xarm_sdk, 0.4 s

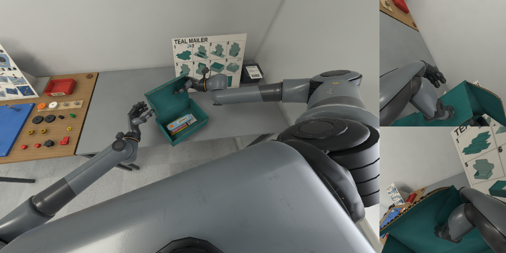R 566 -107 971, -4 95 -30, 97 -3 -25, 25, tips 17 27 123, 26 70 125, 6 67 124, -14 64 121. L 503 49 969, 47 -88 8, -87 -45 21, 54, tips 17 -12 123, 27 -83 125, 6 -83 124, -16 -83 121. Base. Head -20 63. Camera 109 -22 1458, 43 -16 -89, -34 -94 0
right.set_servo_cartesian([566.1, -107.2, 971.4, -139.3, -67.1, 49.6])
right.set_gripper_position(226)
right.move_thumb(16.6, 26.6, 123.1)
right.move_index(25.6, 70.1, 124.7)
right.move_middle(5.6, 67.0, 124.3)
right.move_ring(-14.1, 63.6, 121.1)
left.set_servo_cartesian([502.9, 49.0, 968.5, 70.1, -76.8, 47.5])
left.set_gripper_position(482)
left.move_thumb(16.8, -11.7, 123.2)
left.move_index(26.8, -82.7, 124.6)
left.move_middle(5.6, -82.6, 124.1)
left.move_ring(-15.8, -83.2, 121.2)
base.move(0.0, 0.0, 0.0)
head.move(-20.0, 62.9)

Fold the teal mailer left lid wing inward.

right.set_servo_cartesian([566.3, -107.0, 971.3, -139.5, -67.1, 49.8])
right.set_gripper_position(223)
right.move_thumb(16.6, 26.7, 124.1)
right.move_index(25.7, 69.5, 124.6)
right.move_middle(5.6, 66.9, 124.4)
right.move_ring(-14.3, 63.7, 121.2)
left.set_servo_cartesian([512.6, 24.8, 967.4, 70.5, -76.8, 47.2])
left.set_gripper_position(499)
left.move_thumb(16.8, -10.8, 123.2)
left.move_index(26.4, -83.0, 124.6)
left.move_middle(5.6, -82.9, 124.2)
left.move_ring(-15.4, -83.5, 121.2)
